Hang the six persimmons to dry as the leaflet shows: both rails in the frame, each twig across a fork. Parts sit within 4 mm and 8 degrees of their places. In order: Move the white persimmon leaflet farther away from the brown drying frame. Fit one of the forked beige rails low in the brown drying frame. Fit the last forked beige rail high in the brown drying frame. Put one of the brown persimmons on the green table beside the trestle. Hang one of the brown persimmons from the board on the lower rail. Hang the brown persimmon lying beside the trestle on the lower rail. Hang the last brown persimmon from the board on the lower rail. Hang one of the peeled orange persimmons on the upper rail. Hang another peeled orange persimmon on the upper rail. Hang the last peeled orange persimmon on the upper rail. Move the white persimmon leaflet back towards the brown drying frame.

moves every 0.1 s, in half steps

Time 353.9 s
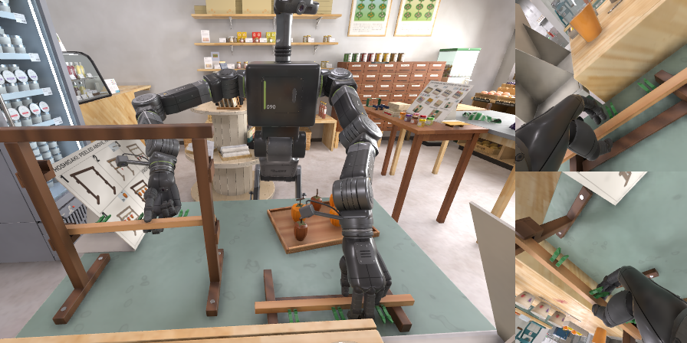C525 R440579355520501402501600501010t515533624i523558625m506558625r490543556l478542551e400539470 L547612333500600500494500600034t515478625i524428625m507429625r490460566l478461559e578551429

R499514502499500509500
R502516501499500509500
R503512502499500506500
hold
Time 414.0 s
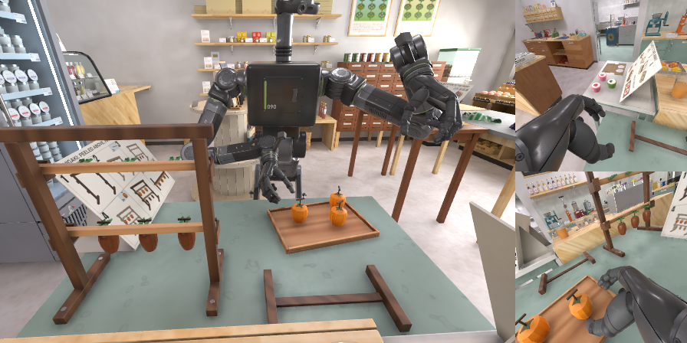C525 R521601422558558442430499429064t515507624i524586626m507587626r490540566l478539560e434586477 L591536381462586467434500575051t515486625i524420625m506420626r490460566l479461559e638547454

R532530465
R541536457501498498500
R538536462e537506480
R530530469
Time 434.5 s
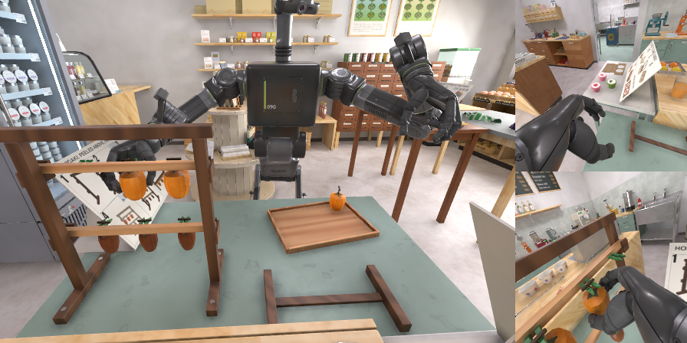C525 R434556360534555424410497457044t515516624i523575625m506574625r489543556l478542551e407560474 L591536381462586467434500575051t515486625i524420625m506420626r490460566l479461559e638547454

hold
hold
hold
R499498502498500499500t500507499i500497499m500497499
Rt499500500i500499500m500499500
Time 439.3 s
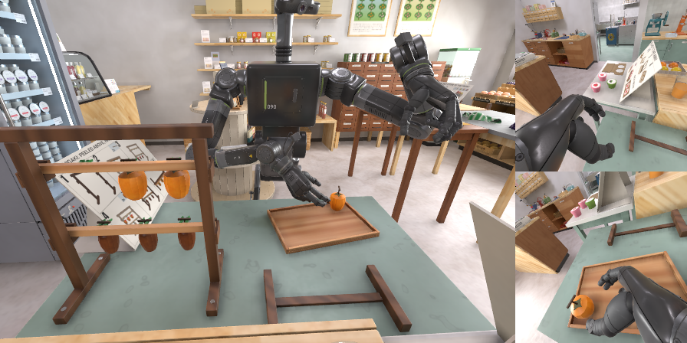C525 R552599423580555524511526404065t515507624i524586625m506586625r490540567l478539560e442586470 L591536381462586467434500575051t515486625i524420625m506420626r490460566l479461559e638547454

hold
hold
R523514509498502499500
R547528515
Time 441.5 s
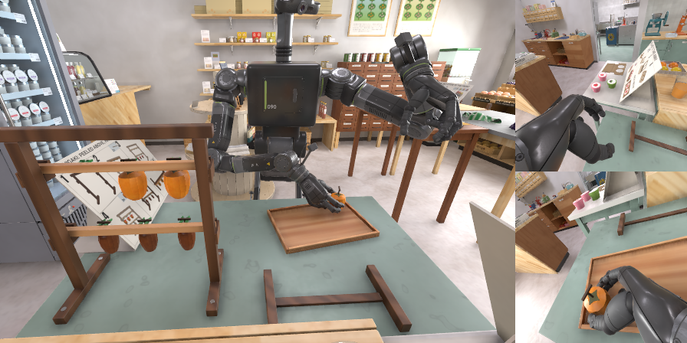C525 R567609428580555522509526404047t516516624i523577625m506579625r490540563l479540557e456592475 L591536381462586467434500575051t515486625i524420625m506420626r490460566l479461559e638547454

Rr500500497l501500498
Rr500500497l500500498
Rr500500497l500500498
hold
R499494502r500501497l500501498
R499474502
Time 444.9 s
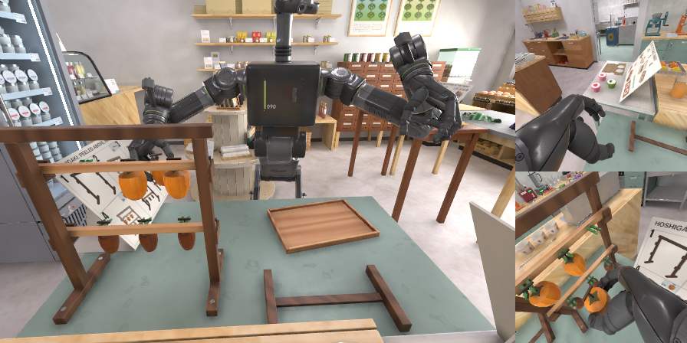C525 R435560384558564449420533450045t515516624i523575625m506577625r490543556l478542551e399556487 L591536381462586467434500575051t515486625i524420625m506420626r490460566l479461559e638547454

R399468471477534500500e486490520
R401470468478532501500e494496510
R410474464481530501500e502504497
R438480452486522501500e513508473
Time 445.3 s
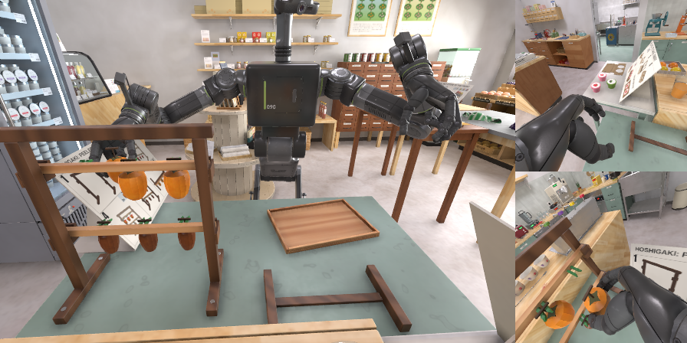C525 R414554376544555429410526464045t515516624i523575625m506577625r490543556l478542551e397555489 L591536381462586467434501575051t515486625i524420625m506420626r490460566l479461559e638547454

R469490445491512499500
R493496461
hold
hold
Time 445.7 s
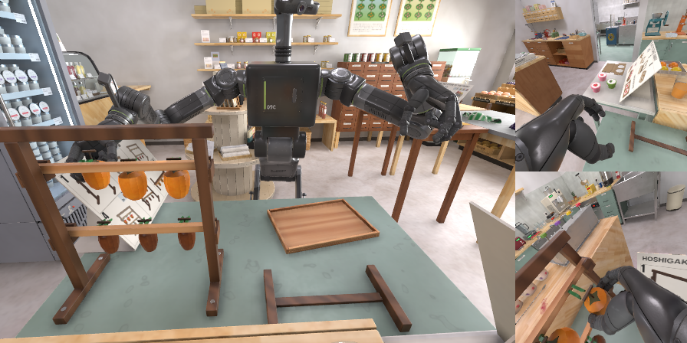C525 R410553368540552425409525468045t515516624i523575625m506577625r490543556l478542551e400556483 L591536380462586467434500575051t515486625i524420625m506420626r490460566l479461559e638547454

R502496504
hold
R504496493498500503500
R506496482496498507500
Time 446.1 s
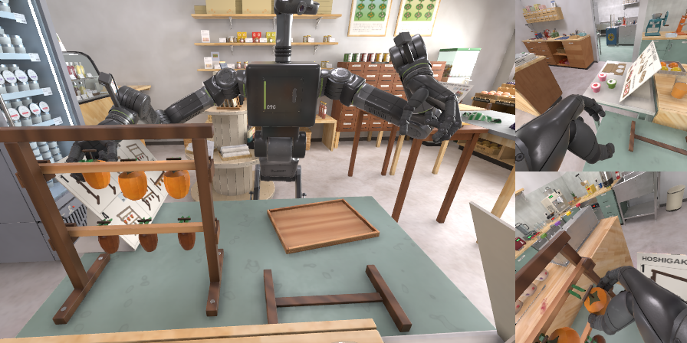C525 R410553368540552424408524468045t515516624i523575625m506577625r490543556l478542551e400557483 L591536381462586467434500575051t515486625i524420625m506420626r490460566l479461559e638547454

R508496475495498509500
R505496471
R504498470
R503500471
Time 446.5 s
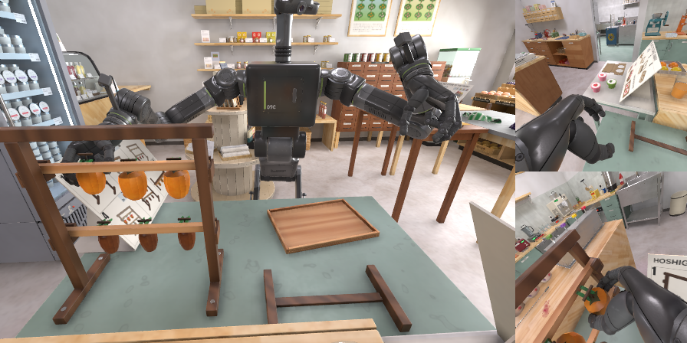C525 R411552362539551424408520467045t515516624i523575625m506577625r490543556l478542551e403557477 L591536381462586467434500575051t515486625i524420625m506420626r490460566l479461559e638547454

R502506480
R501510491
R501512498
hold
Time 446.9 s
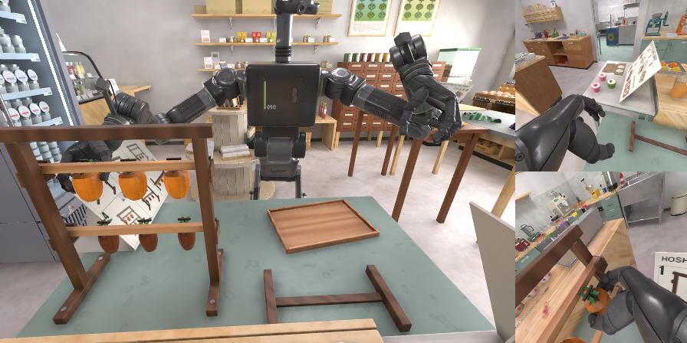C525 R411555359539551424408520467045t515516624i523575625m507577625r490543556l478542551e405558475 L591536381462586467434500575051t515486625i524420625m506420626r490460566l479461559e638547454

hold
hold
Rt500511499i500496500m499494499
R499500502498500499500t500504500i500499500m500498500
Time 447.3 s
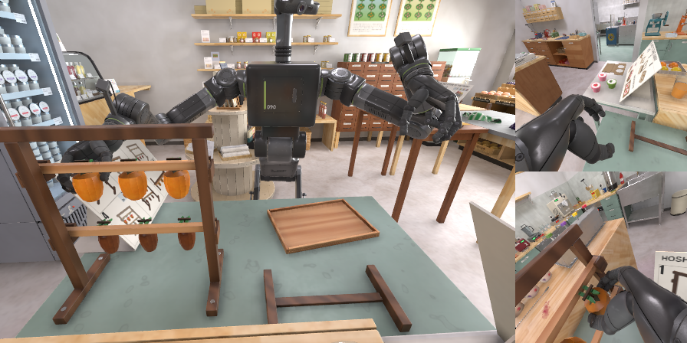C525 R411555359539551423408520467046t516516624i523575625m506577625r490543556l478542551e405558475 L591536381462586467434500575051t515486625i524420625m506420626r490460566l479461559e638547454

Rt500499500i500501500m500501500
Rt500499500i500501500m500501500
R502500501t499499500i500502500m500502500
Rt499499500i500503500m500502500
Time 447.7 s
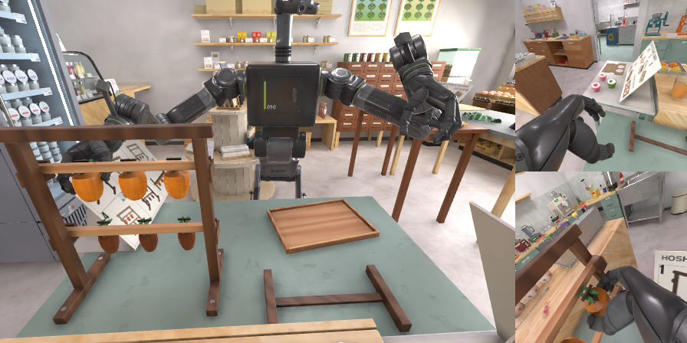C525 R411555359539551423408520467050t516513625i524577625m506579625r490543556l478542551e405559476 L591536381462586467434500575051t515486625i524420625m506420626r490460566l479461559e638547454

R501498503t499495500i500506500m500506500r500499501l500499501
R498492508502500501500t499493500i500508500m500507500r500499502
R489480523t500495500r500498506l500499504
R480468542t500498500r500499504
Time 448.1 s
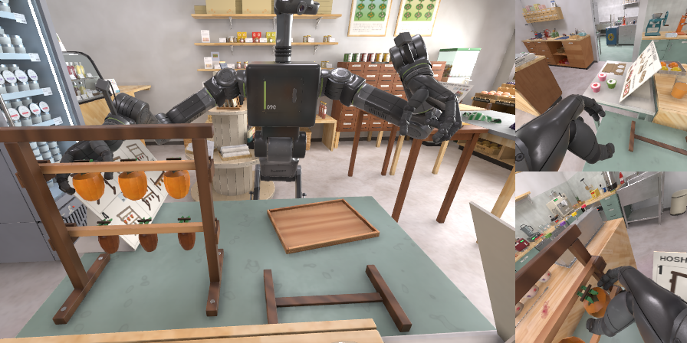C525 R411554360539552424408520467063t515507625i524585625m506586625r490542558l478540552e404558477 L591536381462586467434500575051t515486625i524420625m506420626r490460566l479461559e638547454

R474462557502498501500r500498506l501499506e463474548
R470464564505496503500r500499505e460464553
R466464575513492510500l501499504
R463472587525486517500
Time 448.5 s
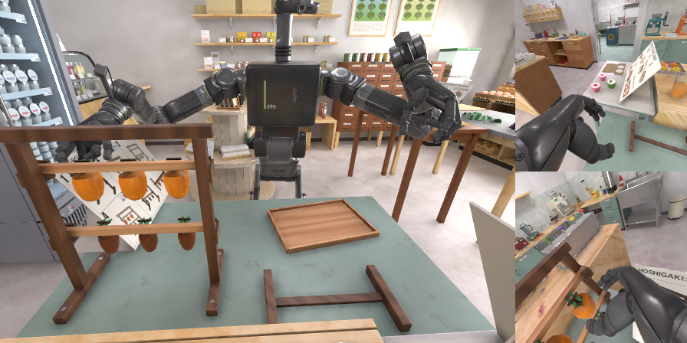C525 R404548373539556427408519466064t515507625i524586625m506587625r490540565l479539558e396551487 L591536381462586467434500575051t515486625i524420625m506420626r490460566l479461559e638547454

R460474597532484521500r500500501
R458476600536482521500
R456478604539486520500
R457478602538492518500
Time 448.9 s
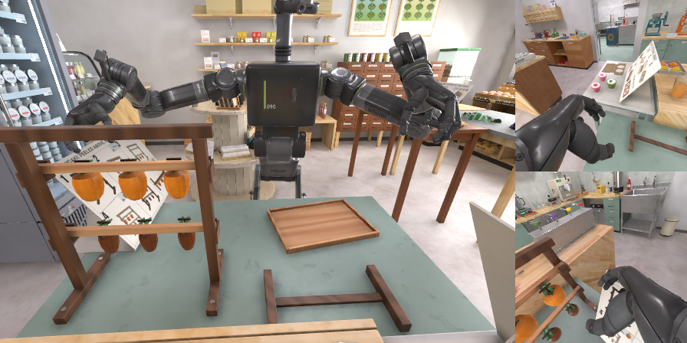C525 R395544393536576446410515460064t515507625i524586625m506587625r490540566l479539559e388537501 L590536381462586467434500575051t515486625i524420625m506420626r490460566l479461559e638547454

R455484601534506513500
R450488598533518507500
R450494591529534503500e497396565
R451498580521544496500e506402550
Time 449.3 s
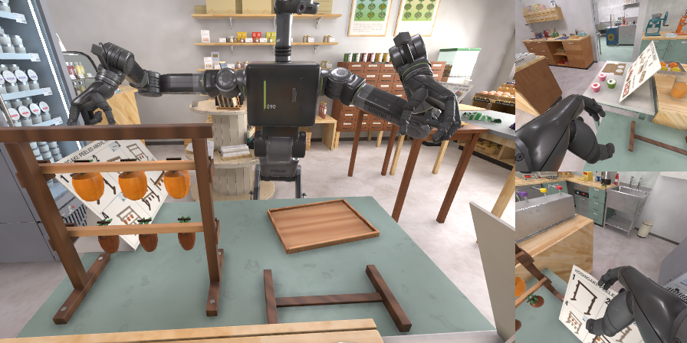C525 R385542413526588461405517474064t515507625i524586625m506587625r490540566l479539559e386518514 L590536381462586467434501575051t515486625i524420625m506420626r490460566l479461559e638547454

R448506578512548486500e514404559
R439508580503544479500e524406570
R432512585491530467500e533418586
R431514583481514461500e536446590
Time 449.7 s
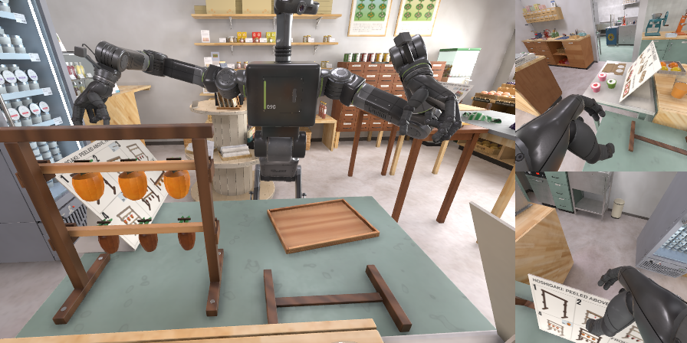C525 R373545429527586457405531502064t515507625i524586625m506587625r490540566l479539559e390499528 L591536381462586467434500575051t515486625i524420625m506420626r490460566l479461559e638547454

R440510567475500463500
R456510548478494471500
R477506524486494485500
hold
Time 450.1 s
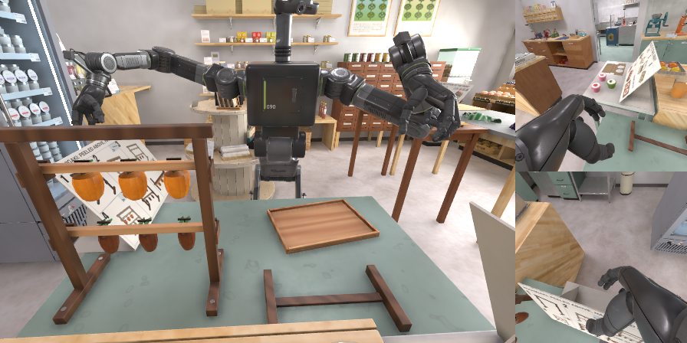C525 R364546439544571445414550495064t515507625i524586625m506587625r490540566l479539559e394498540 L590536381462586467434501575051t515486625i524420625m506420626r490460566l479461559e638547454

hold
hold
hold
hold
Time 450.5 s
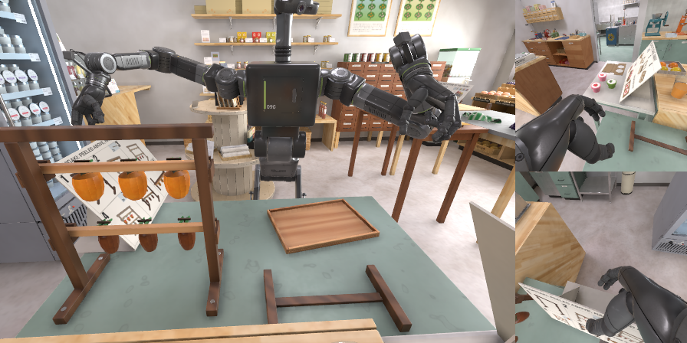C525 R364546439544571445414550495064t515507625i524586625m506587625r490540566l479539559e394498540 L590536381462586467434501575051t515486625i524420625m506420626r490460566l479461559e638547454

hold
R505498499
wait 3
Rt500499500i500502500
Rt500495500i499506501m500503500r500499505l500500501
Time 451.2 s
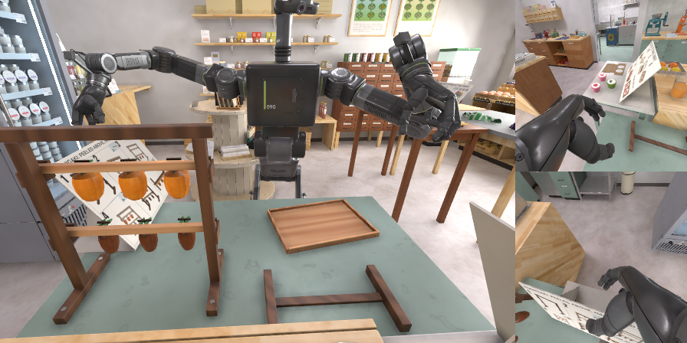C525 R365546439544571445414550495065t515507625i524586625m506587625r490540566l479539559e394498540 L590536381462586467434501575051t515486625i524420625m506420626r490460566l479461559e638547454

Rt500489500i498511501m499510501r499501525l501498514
Rt500484499i498516499m498516500r497526550l499510538
Rt500486498i498510499m498516499r496554549l494542546
Ri499507498r498563527l492562528
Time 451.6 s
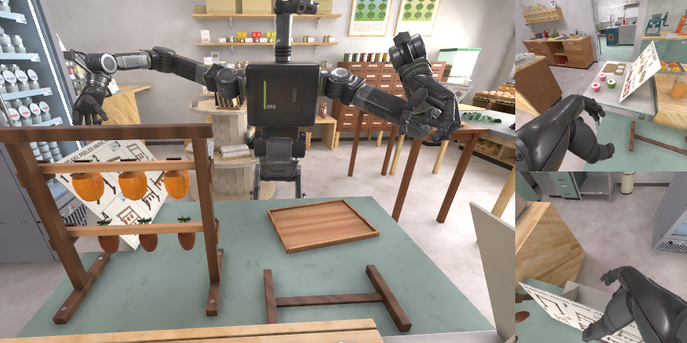C525 R365546439544571445414550495096t515491624i522603625m505602626r488563617l478550599e394498540 L590536381462586467434501575051t515486625i524420625m506420626r490460566l479461559e638547454

Rr500536507l495550505
Rr501516498l499525494
Rr500507498l500510495
hold
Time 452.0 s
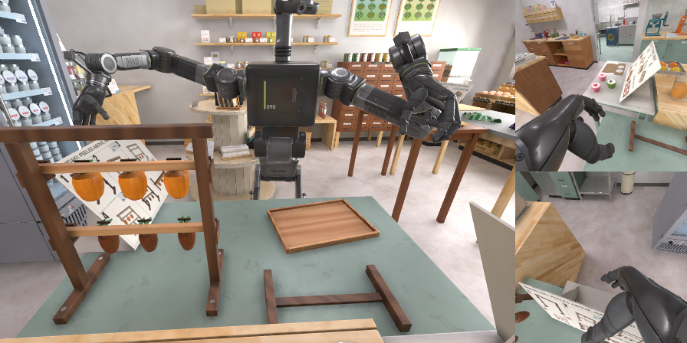C525 R365546439544571445414550495096t515488623i521602625m504606625r487603622l473601604e394498540 L590536381462586467434501575051t515486625i524420625m506420626r490460566l479461559e638547454

hold
Rr500501500
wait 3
R514514487t500504501i500501499m500498500r500498500l500499500
R526528476t500512501i500495500m500492500r500493500l500495503
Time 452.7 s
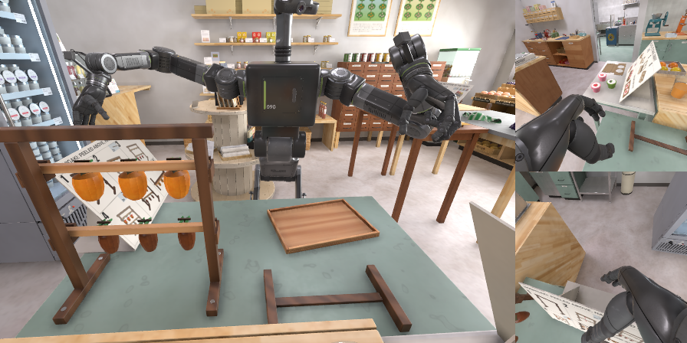C525 R365547438544571445413550495096t515489623i521602626m504606625r487606621l472604602e394498540 L590536381462586467434501575051t515486625i524420625m506420626r490460566l479461559e638547454

R530536469t500517502i500491500m500487501r500488500l500492504
R525532473500502500500t500514501m500487501r500488500
R521528475t500513500i500496498m500488500r500488500l501493503
R519524479t500510500i500494499m500489500r500488500l500493503
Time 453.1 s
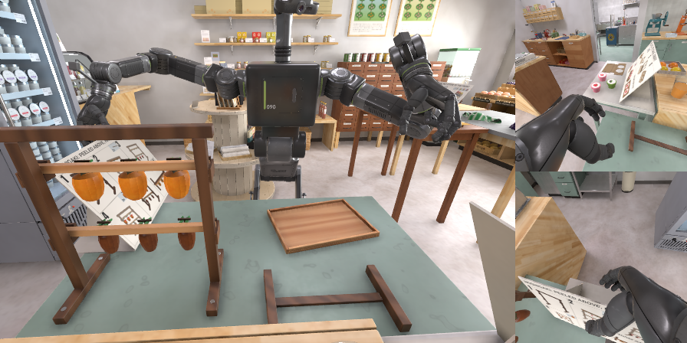C525 R370554433544571445414550495069t515507625i521592626m504591626r487592621l472596607e392499536 L590536381462586467434501575051t515486625i524420625m506420626r490460566l479461559e638547454

R518522481t500511500i500490500m500488500r500488500l500489503
R516520481t500510500i500488500m500488500r500488500l500486502
R510512487t500509500i500489500m500488500r500488500l500488500
Rt500507500i500488500m500494500r500495500l500490499
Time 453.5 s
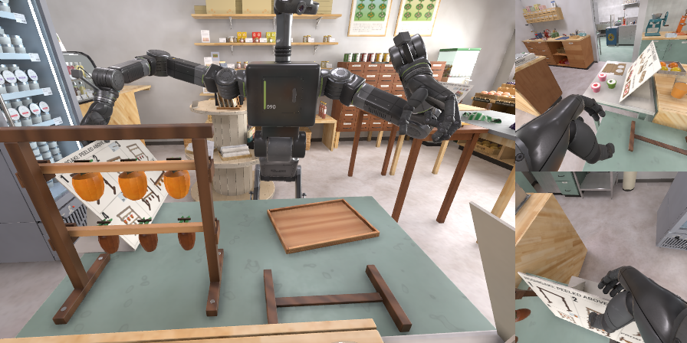C525 R373558429544571445414550495043t515519625i521579626m504575626r487576622l472580610e391501533 L590536381462586467434501575051t515486625i524420625m506420626r490460566l479461559e638547454

R502498501t500502500i500495500m500495500r500495500l500497500
Rt500502500i500495500r500497500l500496500
Rt500503499m500497499
Rt500501500m500499500l500499500
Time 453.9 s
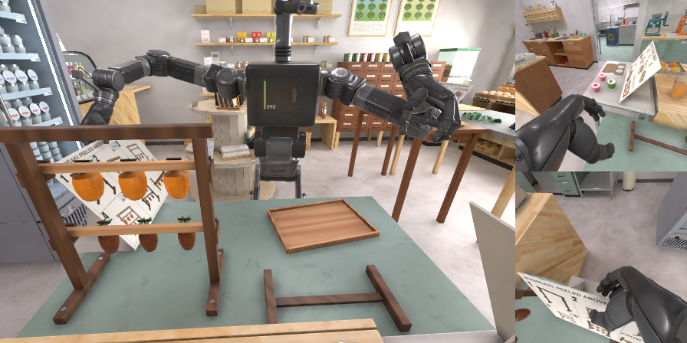C525 R373558429544571445414550495033t515523625i521571626m504570625r487571621l472574609e391501533 L590536381462586467434501575051t515486625i524420625m506420626r490460566l479461559e638547454

Rt500502500i500497500m500497500r500498500l500498500
Rt500504500i500494500m500495500r500495500l500495500
Rt500505500i500494500
Rt500505500i500494500m500495500r500495500l500495500
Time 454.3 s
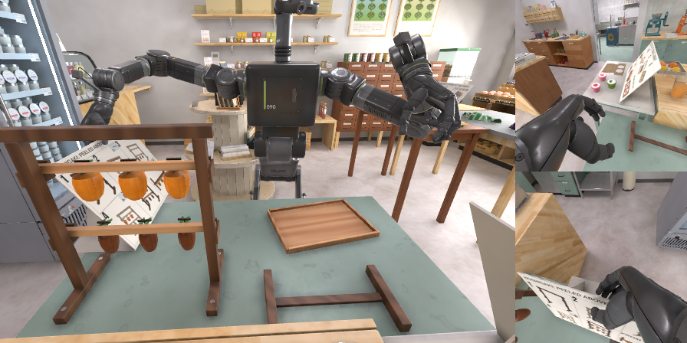C525 R373558429544571445414550495022t515528624i521565626m504565625r487566621l472569609e391501534 L590536381462586467434501575051t515486625i524420625m506420626r490460566l479461559e638547454

Rt500504500i500494500m500495500r500495500l500495500
Rt500504500i500494500m500495500r500495500l500495500
Rt500504500i500494500m500495500r500495500l501494500
Rt500504500i500494500m500495500r500495500l501494500
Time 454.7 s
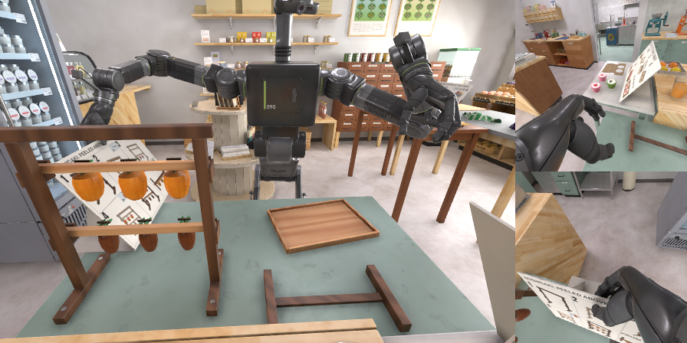C525 R373558429544571445414550495011t515533624i521558626m504559625r487560622l472562609e391501534 L590536381462586467434501575051t515486625i524420625m506420626r490460566l479461559e638547454

Rt500505500i500493500m500495500r500495500l500494500
Rt500505500i500494499m500495500r500495500l500495500
Rt500505500i500496499m499495500r500495500l500495500
Rt500505500i500498499m500495500r500495500l500495500
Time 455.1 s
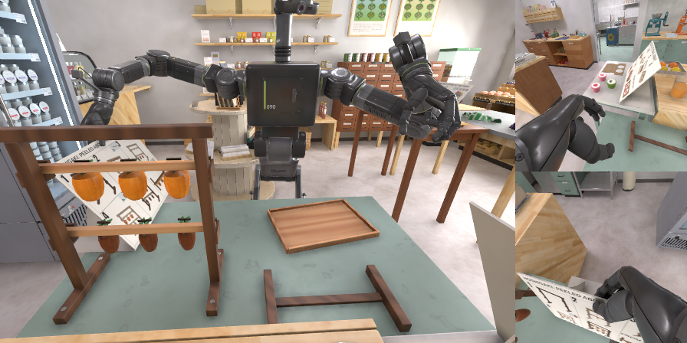C525 R373558429544571445414550496001t515537625i521553626m504553626r487554622l472555609e391501534 L590536381462586467434501575051t515486625i524420625m506420626r490460566l479461559e638547454

Rt500507497i500494498m500499499r500493500l500493500
Rt502522490i499486494m501496496
Rt504535481i498479490m500492494r501494497
Rt505538478i498478489m500491495r502492496l502497499
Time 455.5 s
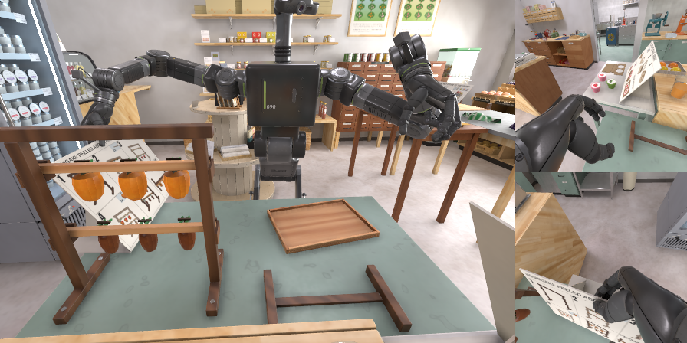C525 R373558429544571445414550495000t515539624i521551625m504552624r487551622l471550610e391501534 L590536381462586467434501575051t515486625i524420625m506420626r490460566l479461559e638547454

Rt505537479
Rr502494497
Rr501493497
Ri498477488m502493496r501494497l501498499
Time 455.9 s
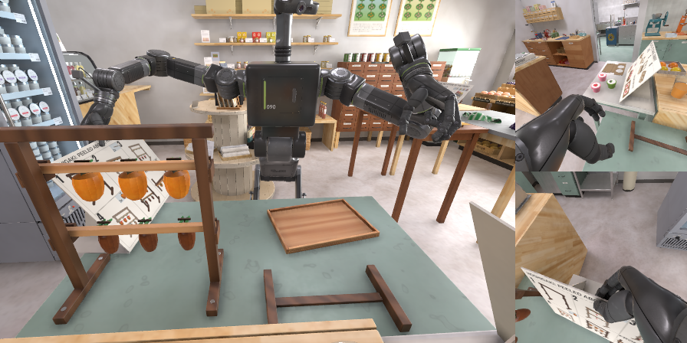C525 R373558429544571445413550495000t515540624i520551625m503551624r487550622l472549609e391501534 L590536381462586467434501575051t515486625i524420625m506420626r490460566l479461559e638547454

R500492500
R500470500499494495500
R501444498495488488500
R505430499495480485500
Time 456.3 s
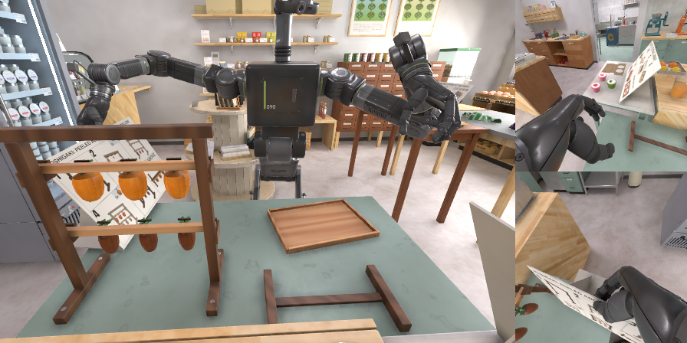C525 R373552429550568446416554490000t516539624i522551626m505551624r487550622l473548609e391501534 L590536381462586467434501575051t515486625i524420625m506420626r490460566l479461559e638547454

R516432500495472485500
R534452501495464488500m499494498
R550476501498456492500
R560496500499454497500
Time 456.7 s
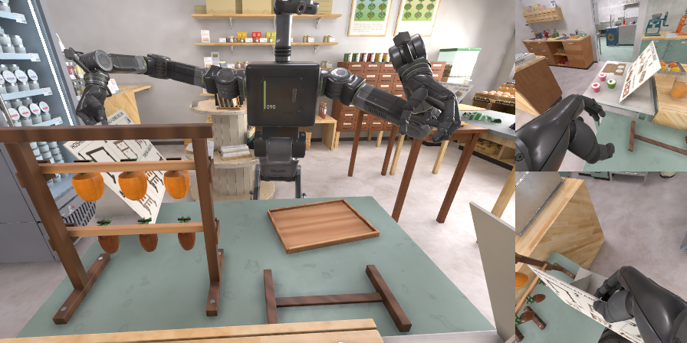C525 R381544430567563460426559468000t516539624i522551625m504551624r487550622l473548609e390504534 L590536381462586467434501575051t515486625i524420625m506420626r490460566l479461559e638547454

R562500501501454498500
R564502500501454498500
R564502498500452500500
R566504490500452500500
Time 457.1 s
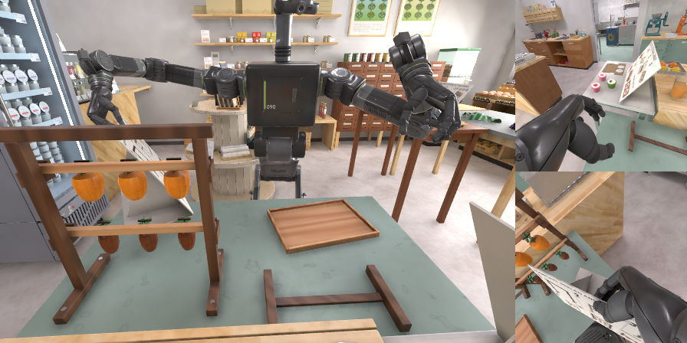C525 R393545431576563484440558445000t516539624i522551625m504551624r487550622l473548609e389508530 L590536381462586467434501575051t515486625i524420625m506420626r490460566l479461559e638547454

R567504484501452498500
R572504475501452498500
R572506468501454498500
R574508460501454498500
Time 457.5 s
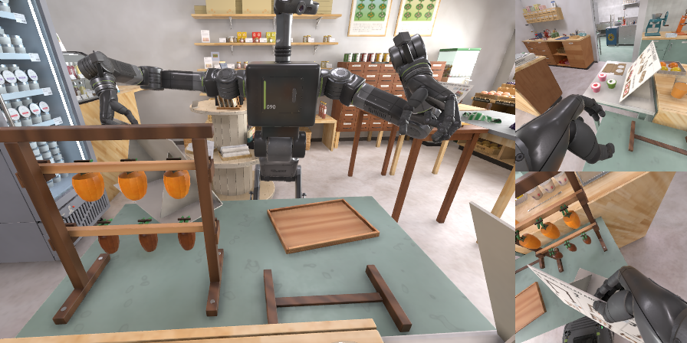C525 R408547426577563510461559429000t516539624i522551625m504551624r487550622l473548609e386516519 L590536381462586467434501575051t515486625i524420625m506420626r490460566l479461559e638547454

R576508452501454498500
R576510445500454500500
R576510440500456500500
R577510438500458500500r502494497e528546380
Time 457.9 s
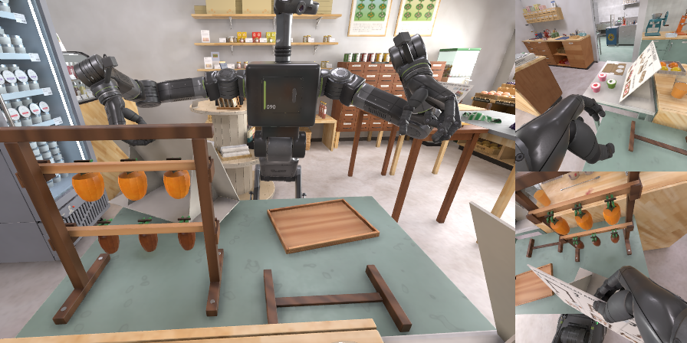C525 R422549416571563533485559421000t516539624i522551625m504551624r487550622l473548609e388529497 L590536381463587467434501575051t515486625i524420625m506420626r490460566l479461559e638547454

R576510437500458500500e537534385
R576508437500458500500e546524385
R575510439501458498500
R568508447500462500500
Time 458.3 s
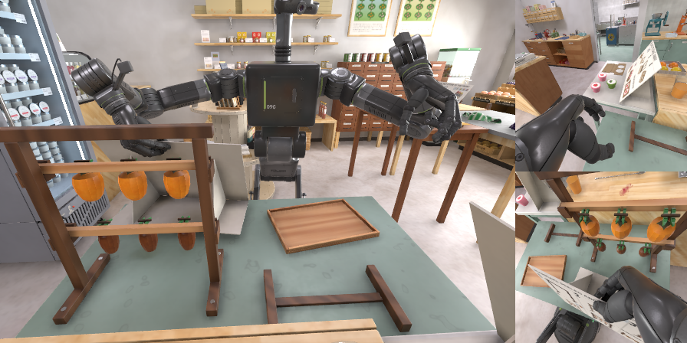C525 R437552404558562553509559420000t516539624i522551625m504551624r488550622l473548609e397534474 L590536381462587467434501575051t515486625i524420625m506420626r490460566l479461559e638547454

R555506458500470500500
R534500478500484500500
R513498494500494500500
hold
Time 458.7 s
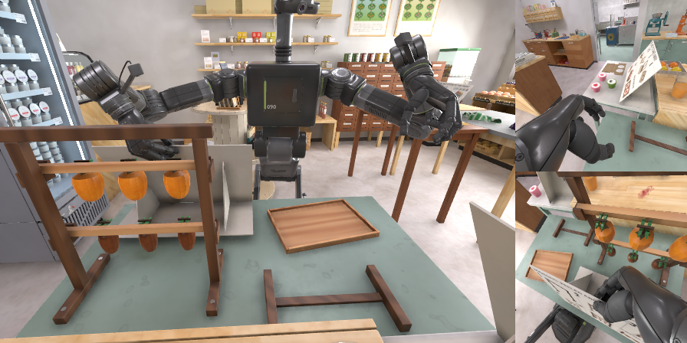C525 R442553400552563558518559421000t516539624i522551625m504551624r488550622l473548609e403535464 L591536381462586467434500575051t515486625i524420625m506420626r490460566l479461559e638547454

hold
hold
hold
hold
